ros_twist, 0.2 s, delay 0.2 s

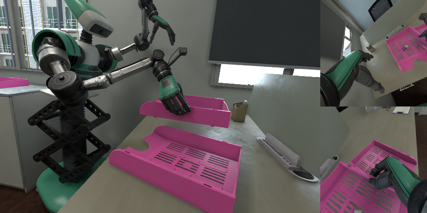R 680 -299 152, 59 20 -78, 4 -97 -22, 3, tips 16 35 124, 21 53 125, 5 54 125, -13 53 122, -27 50 109. L 512 31 427, 0 0 -100, -100 0 0, 96, tips 15 12 123, 21 -106 124, 4 -106 125, -13 -107 122, -28 -104 102. Camera 671 -852 287, -15 96 -24, 98 17 7

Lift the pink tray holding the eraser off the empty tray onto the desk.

right_twist: {linear: {x: 0.033, y: 0.221, z: -0.043}, angular: {x: 0.00, y: 0.01, z: 0.12}}
right_gripper: {position: 0.000}
right_thumb: {thumb_x: 0.000, thumb_y: 0.000, thumb_z: 0.000}
right_index: {index_x: 0.000, index_y: 0.000, index_z: 0.000}
right_middle: {middle_x: 0.000, middle_y: 0.000, middle_z: 0.000}
right_ring: {ring_x: 0.000, ring_y: 0.000, ring_z: 0.000}
right_little: {little_x: 0.000, little_y: 0.000, little_z: 0.000}
left_twist: {linear: {x: 0.000, y: 0.000, z: 0.000}, angular: {x: 0.00, y: 0.00, z: 0.00}}
left_gripper: {position: 0.096}
left_thumb: {thumb_x: 0.000, thumb_y: 0.000, thumb_z: 0.000}
left_index: {index_x: 0.000, index_y: 0.000, index_z: 0.000}
left_middle: {middle_x: 0.000, middle_y: 0.000, middle_z: 0.000}
left_ring: {ring_x: 0.000, ring_y: 0.000, ring_z: 0.000}
left_little: {little_x: 0.000, little_y: 0.000, little_z: 0.000}
